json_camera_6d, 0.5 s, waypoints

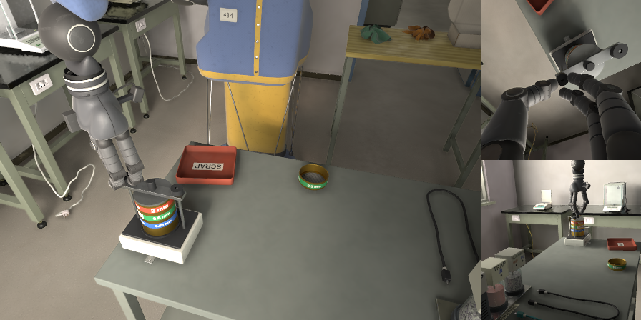R -229 27 615, 2 77 64, 67 46 -58, 8, tips 0 -16 176, 15 21 178, -15 7 174. Base. Camera 580, -1 -77 -63
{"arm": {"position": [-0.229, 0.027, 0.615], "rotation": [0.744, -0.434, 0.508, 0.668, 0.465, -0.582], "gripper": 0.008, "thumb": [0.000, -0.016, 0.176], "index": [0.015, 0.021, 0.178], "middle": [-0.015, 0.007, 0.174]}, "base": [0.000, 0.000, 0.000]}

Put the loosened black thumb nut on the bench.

{"arm": {"position": [-0.221, 0.031, 0.611], "rotation": [0.013, -0.634, 0.774, 1.000, -0.002, -0.018], "gripper": 0.000, "thumb": [0.000, -0.004, 0.171], "index": [0.015, 0.008, 0.174], "middle": [-0.015, 0.007, 0.174]}, "base": [0.000, 0.000, 0.000]}
